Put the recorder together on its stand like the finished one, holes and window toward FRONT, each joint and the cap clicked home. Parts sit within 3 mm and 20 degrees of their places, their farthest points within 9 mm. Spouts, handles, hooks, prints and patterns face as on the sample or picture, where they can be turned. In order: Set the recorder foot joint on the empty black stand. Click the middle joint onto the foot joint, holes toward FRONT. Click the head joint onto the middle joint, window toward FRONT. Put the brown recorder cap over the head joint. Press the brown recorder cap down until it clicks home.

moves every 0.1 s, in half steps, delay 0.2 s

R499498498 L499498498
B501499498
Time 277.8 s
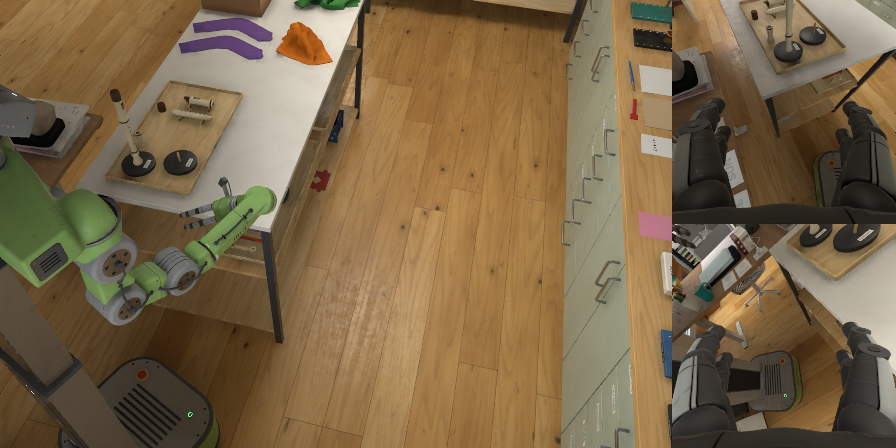C551 R405858553427560531562540568126t518426647i518574647m482574647r482426647e401822475 L266846573548564560577503436126t518574647i518426647m482426647r482574647e304825506

L499500498 B505498495
B510496489
B516494483
B521491477
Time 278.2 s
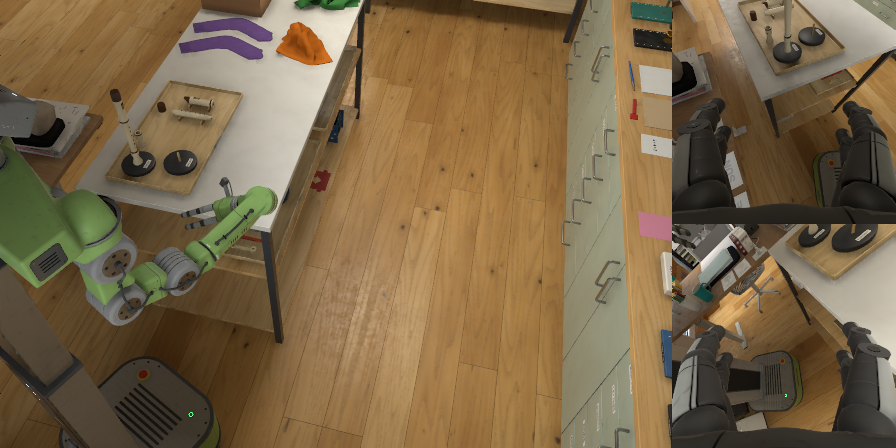C551 R407858552427560532562540567126t518426647i518574647m482574647r482426647e402822475 L267846574548564560576503435126t518574647i518426647m482426647r482574647e305825507

B526488472
B531486466
B535484461
B539483457
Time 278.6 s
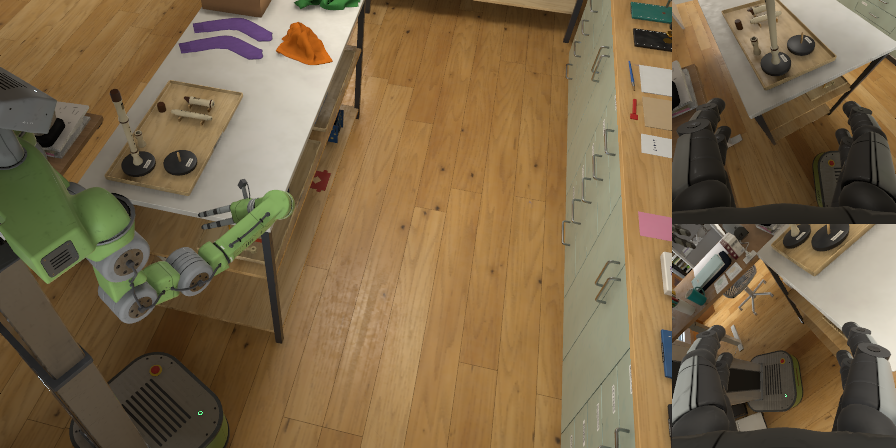C551 R422858552429560537567540563126t518426647i518574647m482574647r482426647e410822474 L285847583552564556571503430126t518574647i518426647m482426647r482574647e316825512

B543480452
B547479448
B550477444
B553475441
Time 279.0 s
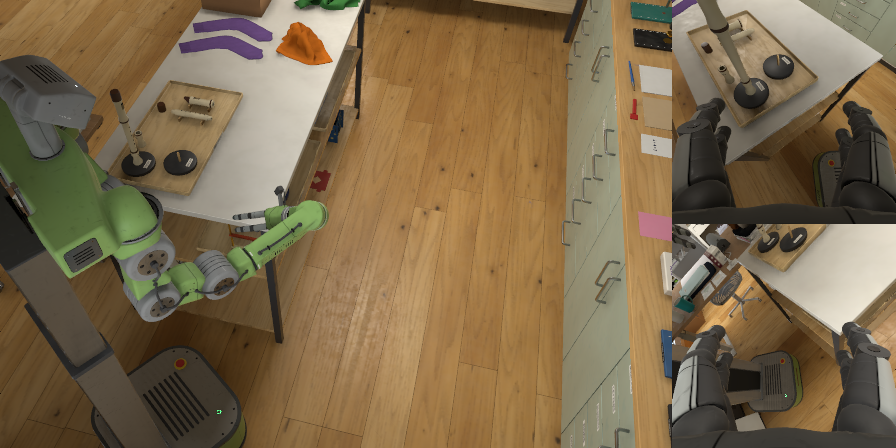C551 R450858547435560546575540553126t518426647i518574647m482574647r482426647e427822472 L318847596559564548561503421126t518574647i518426647m482426647r482574647e338825521

B556473438
B558472435
B560471433
B561471431
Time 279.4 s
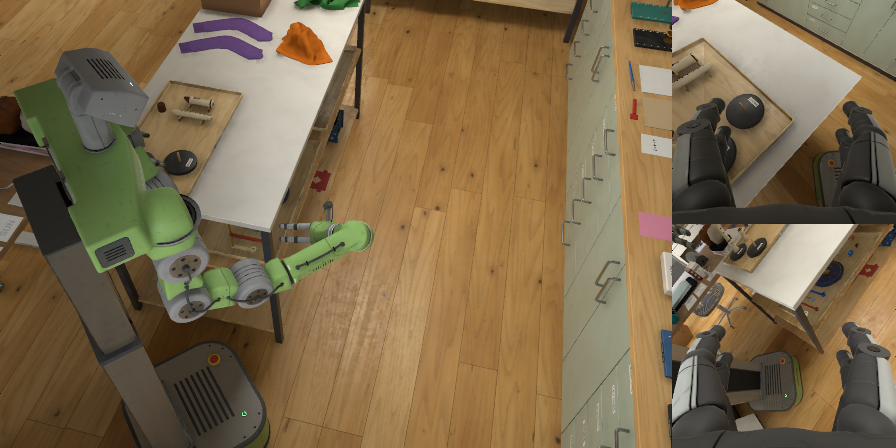C551 R486858534444560557583540539126t518426647i518574647m482574647r482426647e449822465 L364847607567564537546503411126t518574647i518426647m482426647r482574647e370825529

B562470430
B563470429
B563469430
B563470430
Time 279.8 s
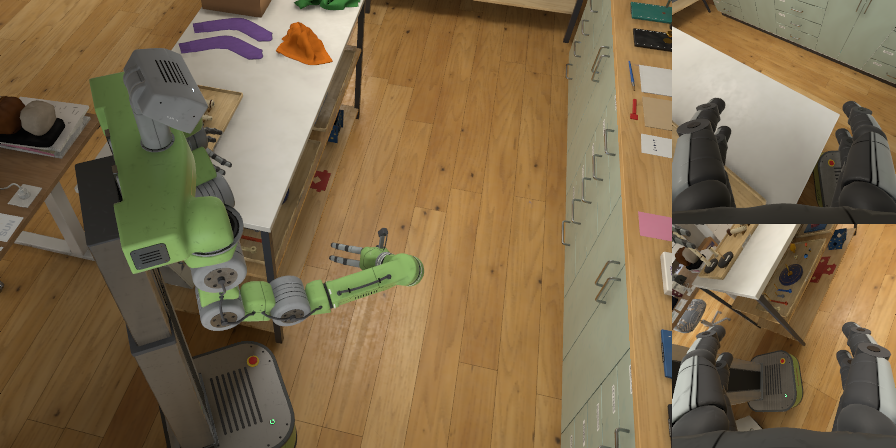C551 R523858513457560567589540522126t518426647i518574647m482574647r482426647e473822452 L419847608573564523527503404126t518574647i518426647m482426647r482574647e408825531

B562470430
B561470431
B560471432
B558472435
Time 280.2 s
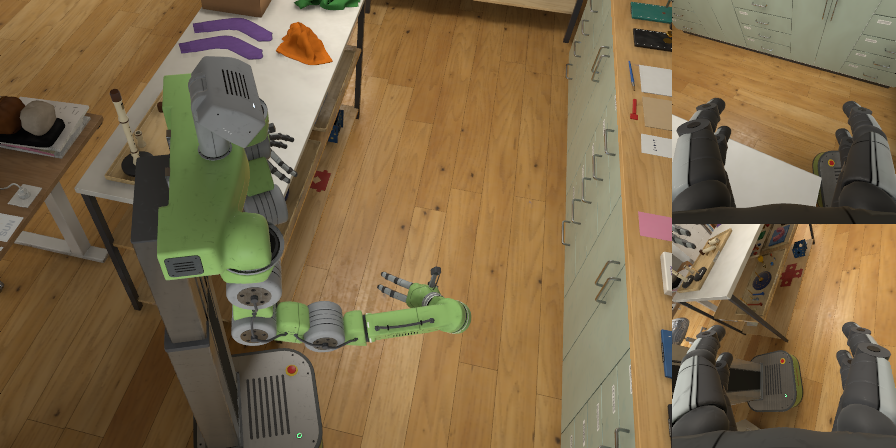C551 R556858483471560575592540503126t518426647i518574647m482574647r482426647e495822434 L474847598576564507507503400126t518574647i518426647m482426647r482574647e447825524

B556474437
B553475441
B550477444
B547478448
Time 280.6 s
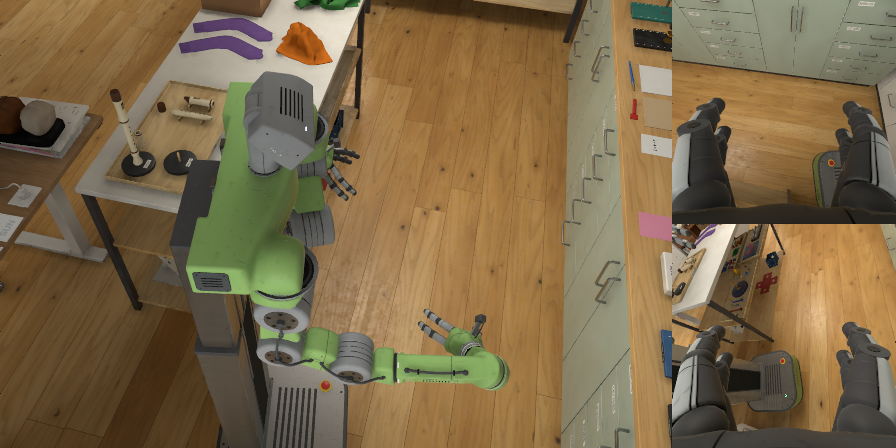C551 R581858450486560579591540486126t518426647i518574647m482574647r482426647e511822414 L521847579576564493488503401126t518574647i518426647m482426647r482574647e482825511

B543480452
B539482456
L496498499 B535484461
B531486466
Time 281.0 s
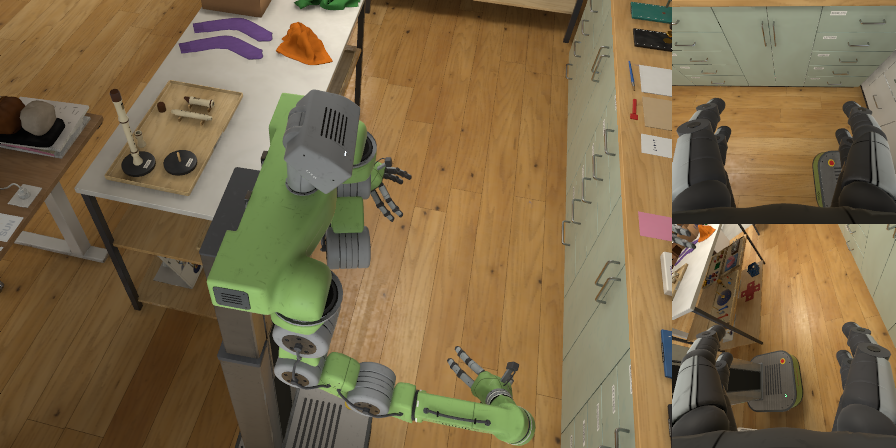C551 R595858422498560580587540472126t518426647i518574647m482574647r482426647e521822395 L556847557574564482473503404126t518574647i518426647m482426647r482574647e508825496

B526489472
B521491477
B516493482
B511496488
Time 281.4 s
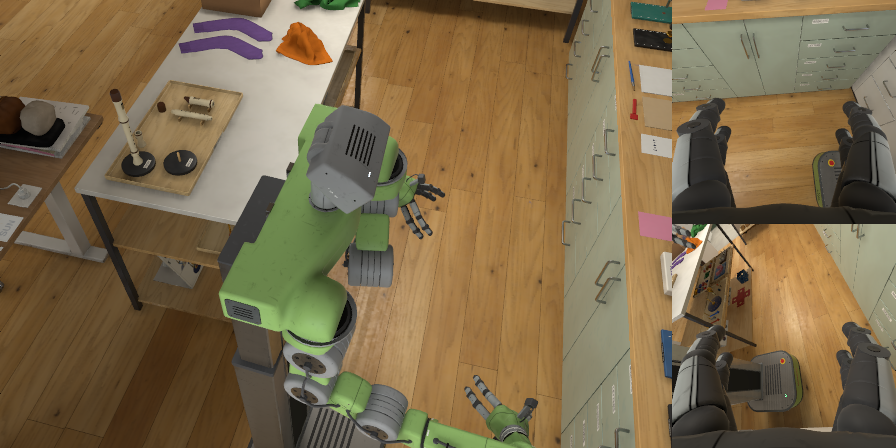C551 R602858402506560580584540464126t518426647i518574647m482574647r482426647e526822382 L575846541572564475464503407126t518574647i518426647m482426647r482574647e523825484

B506498494
hold
hold
hold
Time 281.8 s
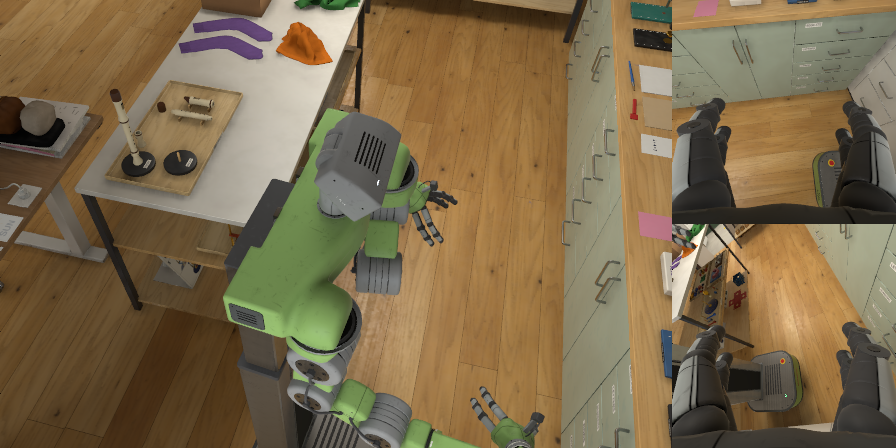C551 R604858396508560580583540462126t518426647i518574647m482574647r482426647e528822377 L582846536571564473462503408126t518574647i518426647m482426647r482574647e529825479

hold
hold
hold
B500501499
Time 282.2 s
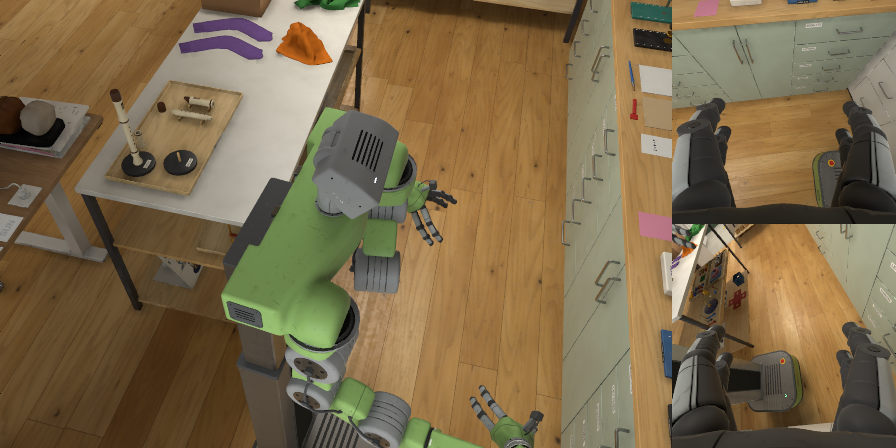C551 R603858397508560580583540462126t518426647i518574647m482574647r482426647e528822377 L581846536572564472462503408126t518574647i518426647m482426647r482574647e529825479

B500505498
B500511496
B500516493
B501521490
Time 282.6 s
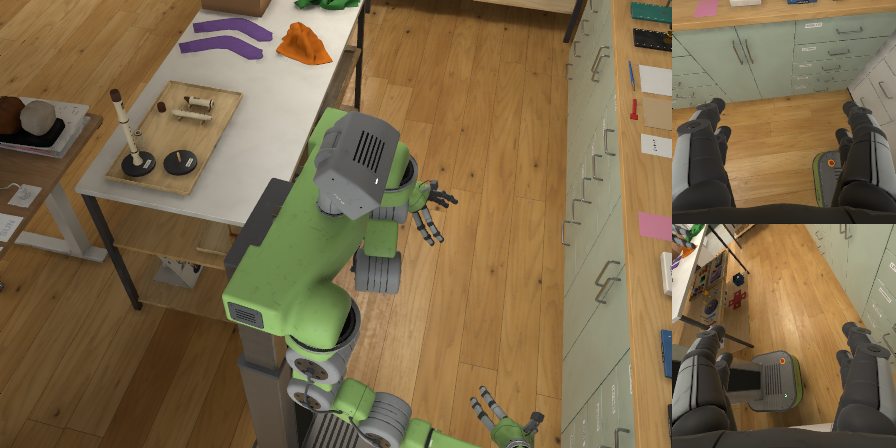C551 R604858397508560580583540461126t518426647i518574647m482574647r482426647e528822378 L582846536571564472461504408126t518574647i518426647m482426647r482574647e529825480

B501527488
B501532487
B501536484
B502541482
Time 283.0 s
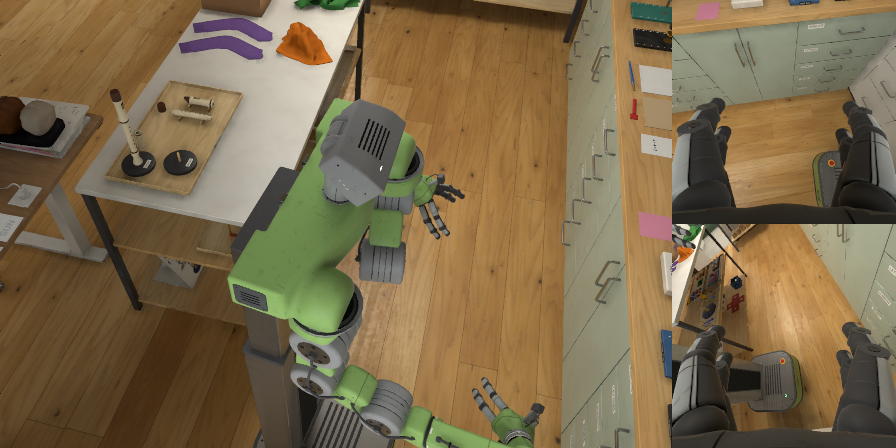C551 R606858402511560579582540459126t518426647i518574647m482574647r482426647e529822385 L588846543571564470459504409126t518574647i518426647m482426647r482574647e533825487

B502545480
B502549479
B502552477
B502556475
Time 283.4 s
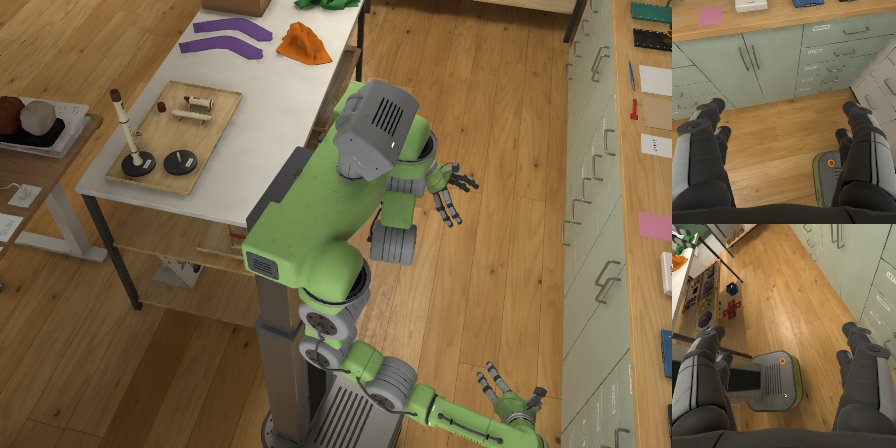C551 R610858413515560579580540454126t518426647i518574647m482574647r482426647e533822399 L600846554569564466454503411126t518574647i518426647m482426647r482574647e542825500

B503559474
B503562473
B503564472
B503566471
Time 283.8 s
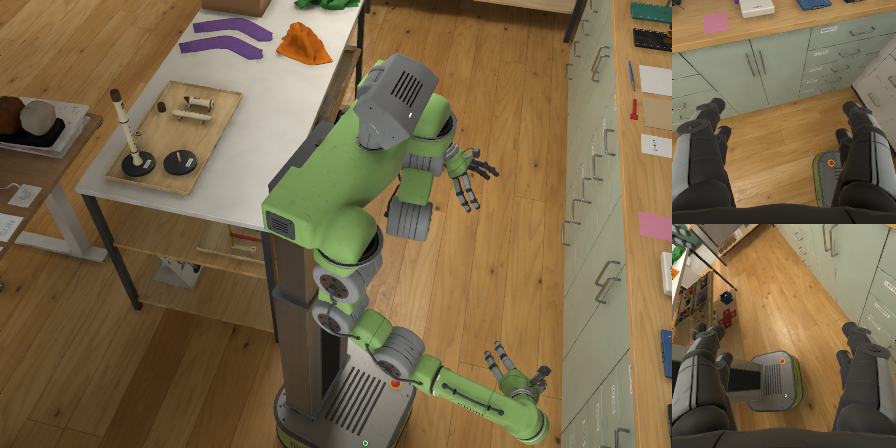C551 R617858426521560577576540449126t518426647i518574647m482574647r482426647e539822417 L617846568566564461447503415126t518574647i518426647m482426647r482574647e555825518

B503567471
B503568470
B503568469
B504569469
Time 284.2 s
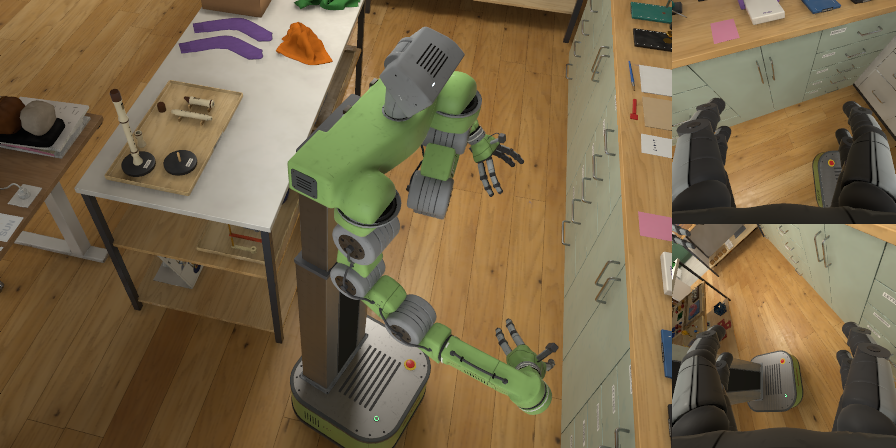C551 R626858442527560575571540442126t518426647i518574647m482574647r482426647e547822439 L639846582563564456440503420126t518574647i518426647m482426647r482574647e572825538

B503569470
B503569470
B503567470
B504566471
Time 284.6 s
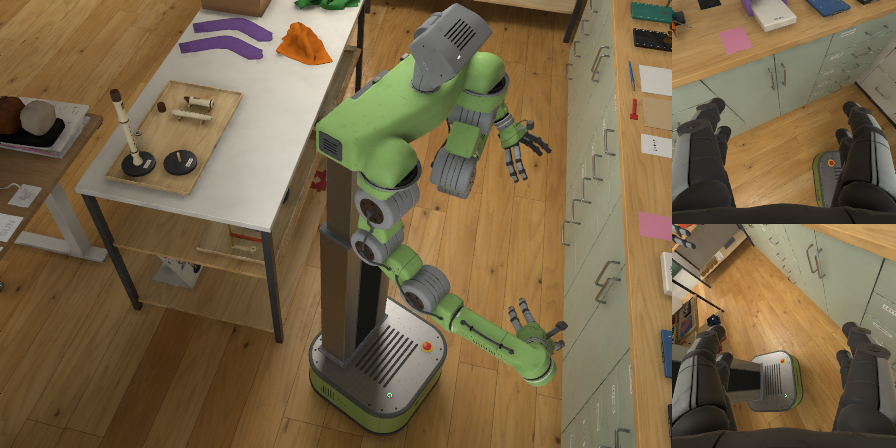C551 R637858456534560572566540436126t518426647i518574647m482574647r482426647e558822461 L662846595558564450433503426126t518574647i518426647m482426647r482574647e591825557

B503564472
B503561473
B502559474
B502556476
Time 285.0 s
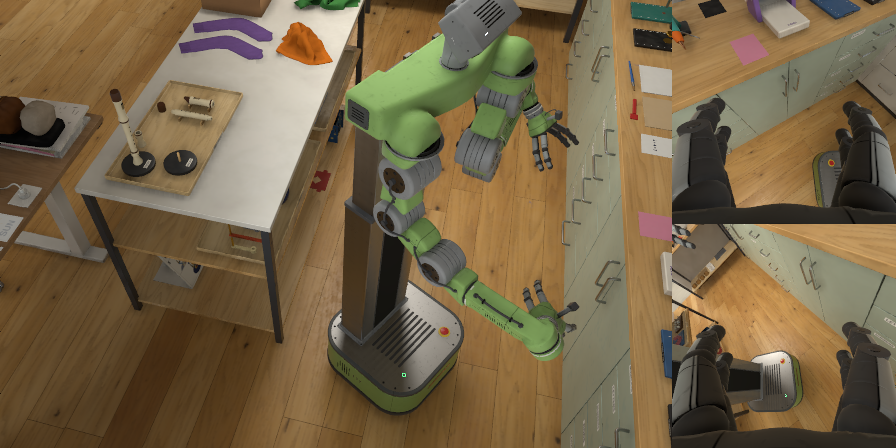C551 R649858470540560569560540431126t518426647i518574647m482574647r482426647e571822481 L686847606554564446427503432126t518574647i518426647m482426647r482574647e612825574

B502552477
B502548479
B502545480
B502541482
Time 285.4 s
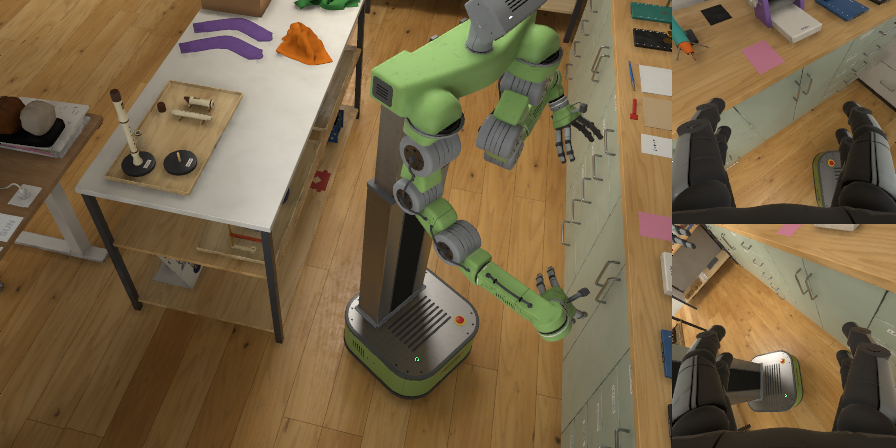C551 R660858480545560566555540427126t518426647i518574647m482574647r482426647e582822497 L706847613550564442423503437126t518574647i518426647m482426647r482574647e631825587

B501536484
B501531487
B501526488
B501521490
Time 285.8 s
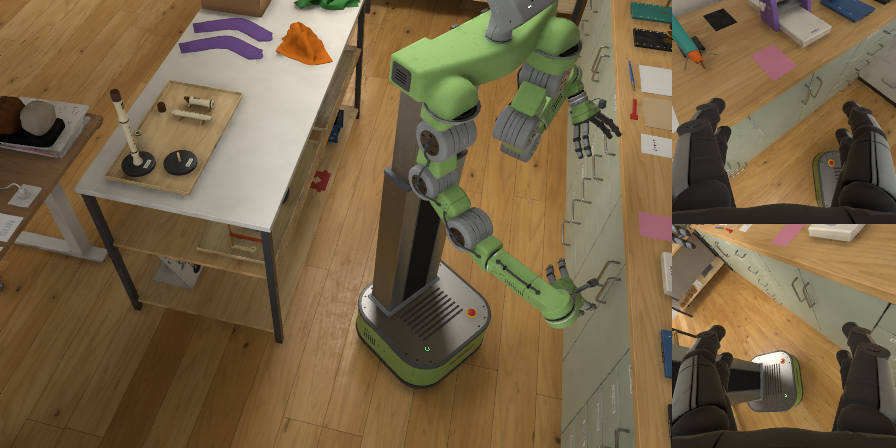C551 R668858487548560564551540424126t518426647i518574647m482574647r482426647e592822508 L721847618547564439419503441126t518574647i518426647m482426647r482574647e645825595

B500516493
B500510496
B500505498
B498501496
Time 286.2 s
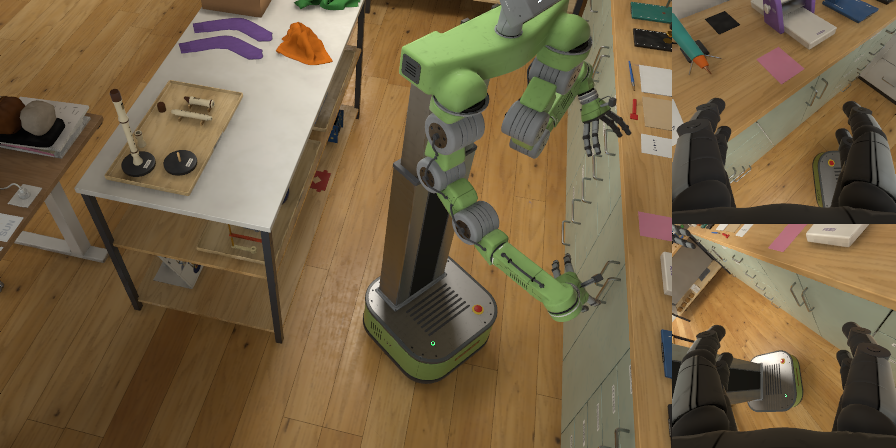C551 R672858490549560563549540423126t518426647i518574647m482574647r482426647e597822514 L728847619545564438418503443126t518574647i518426647m482426647r482574647e653825599

B494498490
B488495480
B482493469
B476492459
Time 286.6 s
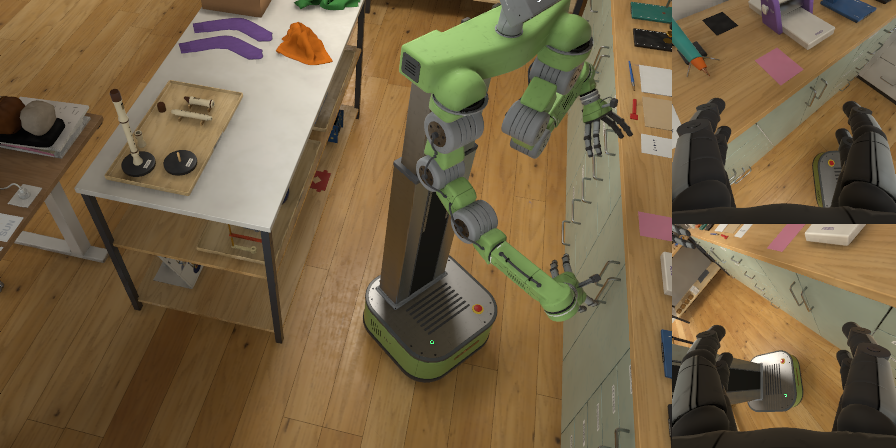C551 R669858489551560562548540422126t518426647i518574647m482574647r482426647e596822515 L728847618544564437417503445126t518574647i518426647m482426647r482574647e653825600

B470491451
B466489444
B462488437
B458487430
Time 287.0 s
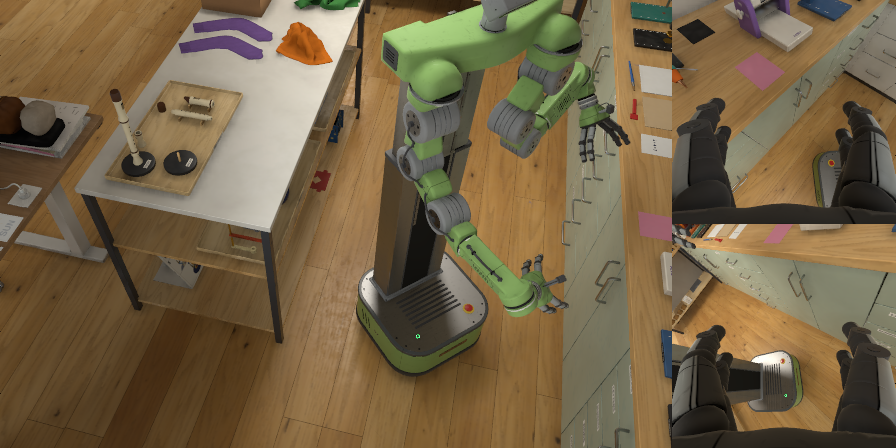C551 R647858489558560555538540416126t518426647i518574647m482574647r482426647e580822523 L721847609536564432411503455126t518574647i518426647m482426647r482574647e646825600

B455486425
B453486421
B451486418
B450486416
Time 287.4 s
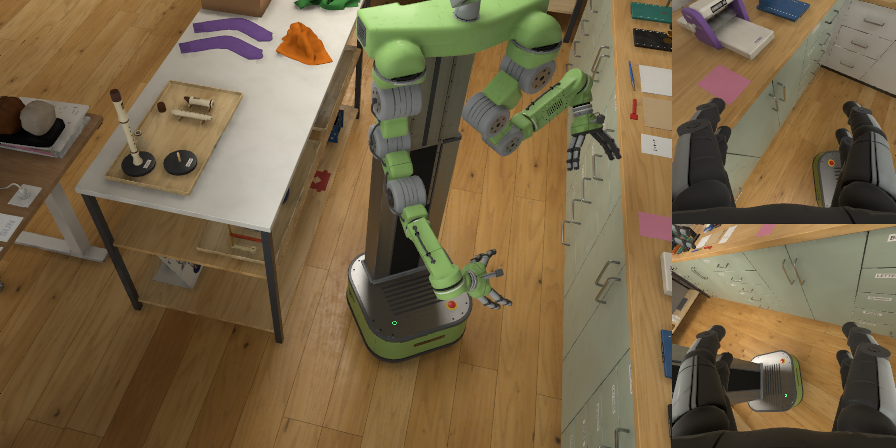C551 R610858494568560542519540410126t518426647i518574647m482574647r482426647e552822540 L708846596521564426403503475126t518574647i518426647m482426647r482574647e632825603

B450485417
B451485417
B452486420
B454486423
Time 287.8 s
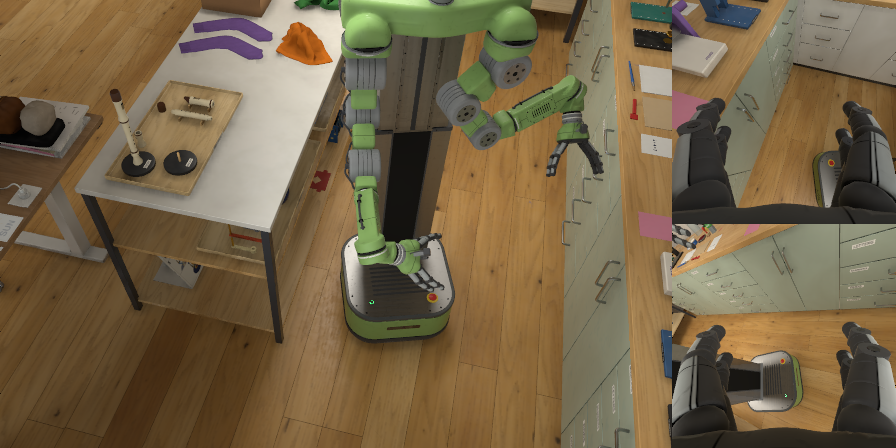C551 R569858510576560524497540408126t518426647i518574647m482574647r482426647e525822568 L689846585503564423400503499126t518574647i518426647m482426647r482574647e618825610

B456487427
B460488433
B464489440
B469490447
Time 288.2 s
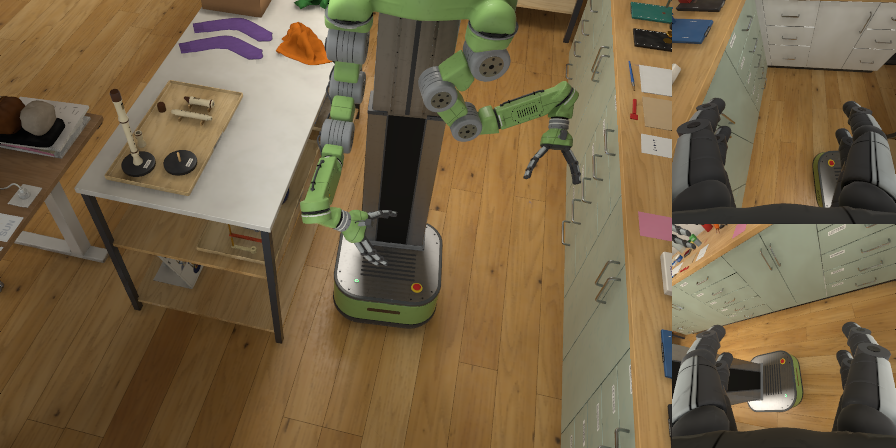C551 R537858532580560506477540411126t518426647i518574647m482574647r482426647e506822599 L670846579486564425402503521126t518574647i518426647m482426647r482574647e606825619

B474491456
B480493465
B485494475
B491497484
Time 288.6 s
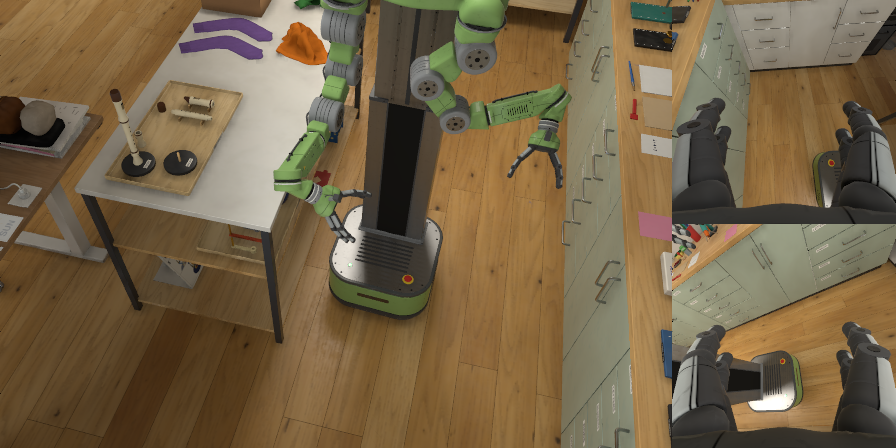C551 R518858551580560494464540416126t518426647i518574647m482574647r482426647e498822624 L657846578475564428407503535126t518574647i518426647m482426647r482574647e599825627

hold
hold
hold
hold
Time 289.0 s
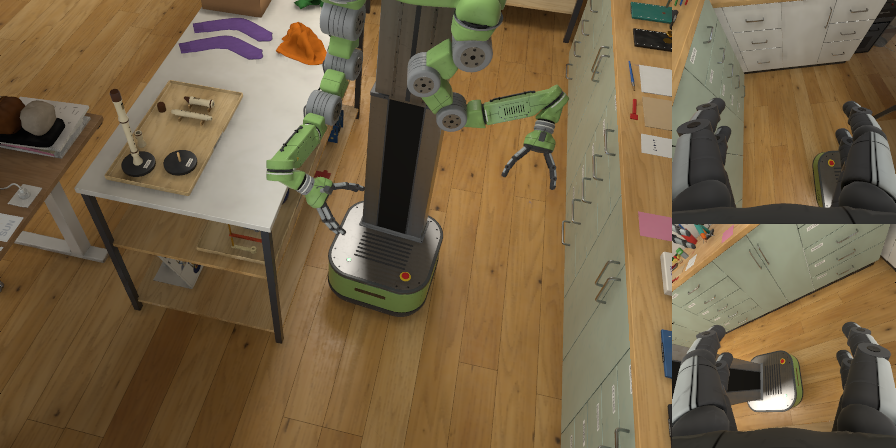C551 R514858556580560491461540417126t518426647i518574647m482574647r482426647e496822632 L654846578472564429408503539126t518574647i518426647m482426647r482574647e597825630

hold
hold
hold
hold
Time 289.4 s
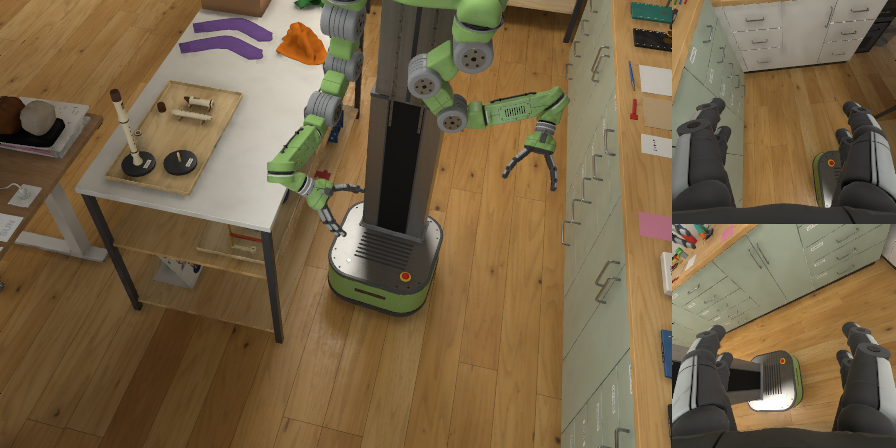C551 R514858555579560492461540417126t518426647i518574647m482574647r482426647e496822631 L654847577472564429408503539126t518574647i518426647m482426647r482574647e598825630

hold
hold
R501502502 L501504502
R501512502e500514500 L501512504e500514500
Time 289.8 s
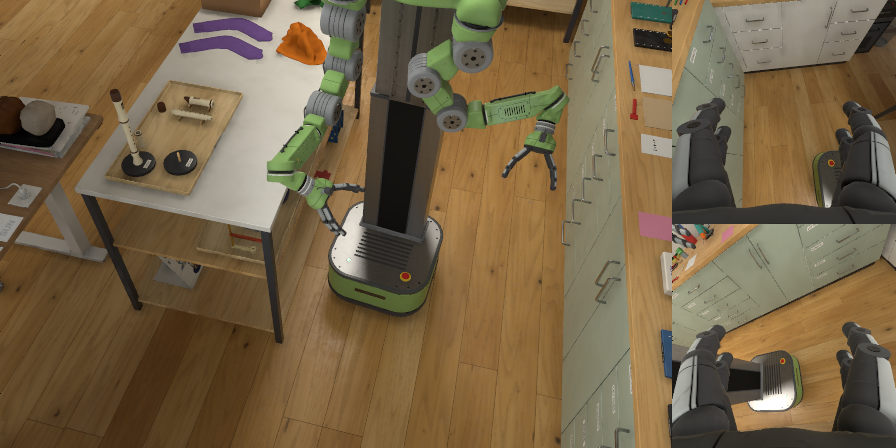C551 R514858556579560491461540417126t518426647i518574647m482574647r482426647e496822632 L654846577472564429408503539126t518574647i518426647m482426647r482574647e597825630

R499526504e500530500 L499526504e500528500
R499540504e500540500 L499540503e500540500
R501550502e500544500 L500550500e498546501
R500554500e500548500 L501554502e500550500
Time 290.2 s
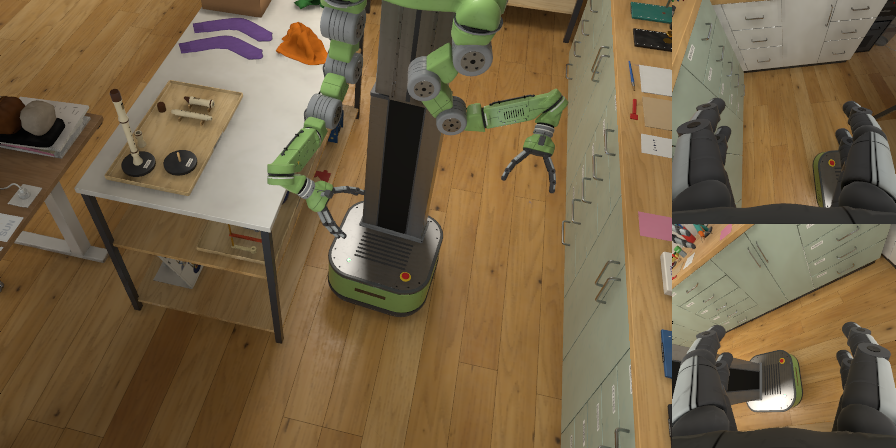C551 R514862556579560492461540417126t518426647i518574647m482574647r482426647e496825632 L654851577472564429408503539126t518574647i518426647m482426647r482574647e597828630

R501548502e500548500 L501548502e500548500
R501544502e500546500 L501544502e500546500
R501540502e500544500 L501542502e500544500
R501540502e500544500 L501540504e500544500
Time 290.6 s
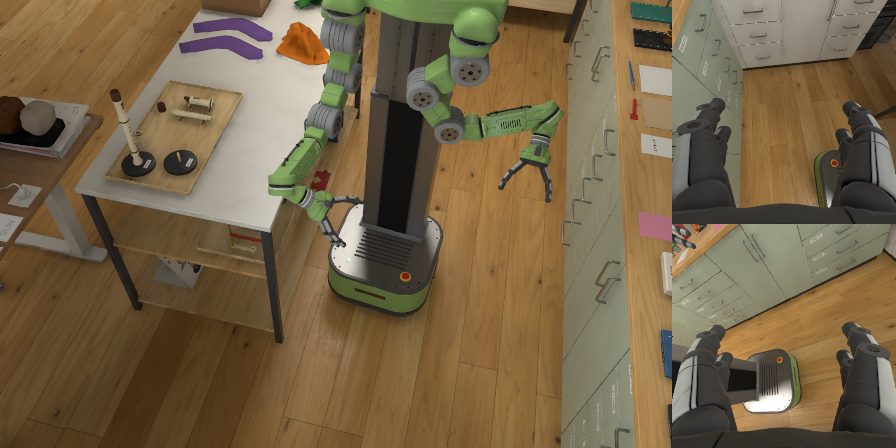C551 R514873556579560492461540417126t518426647i518574647m482574647r482426647e496834632 L654862577472564429408503539126t518574647i518426647m482426647r482574647e597838630

R499542503e500544500 L501542502e500544500
R499544503e500544500 L499544503e500544500
R501544502e500544500 L499544503e498544501
R501540502e500542500 L501540502e500542500
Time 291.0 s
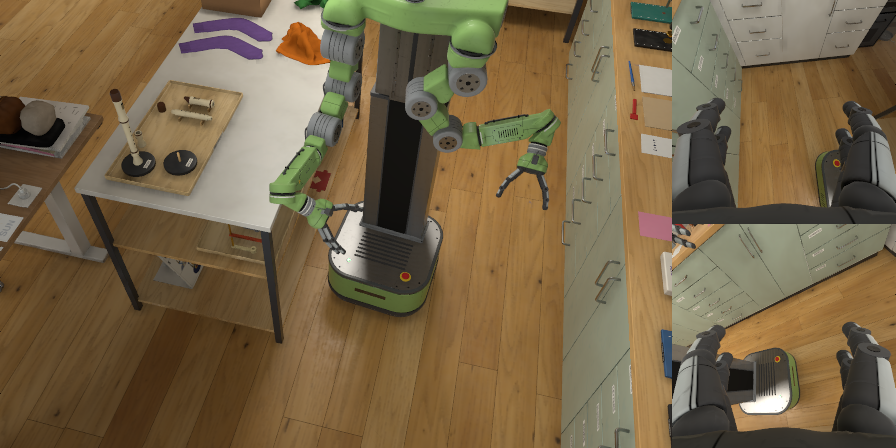C551 R514883556579560491461540417126t518426647i518574647m482574647r482426647e496844632 L654871577472564429408503539126t518574647i518426647m482426647r482574647e597847630

R501536502e500540500 L501538502e500540500
R500528500e499536498 L501530502e502536499
R501518502e499528498 L499518503e502526499
hold
